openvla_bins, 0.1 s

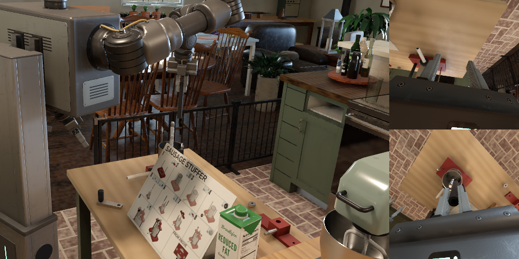R -51 -162 1654, -6 85 53, 99 10 -5, 16. L -447 47 1685, 39 76 52, -43 -35 83, 56. Base. Camera 852, 7 -93 -36

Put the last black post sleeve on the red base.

114 130 140 128 125 126 0 128 128 128 128 128 128 129 128 128 128
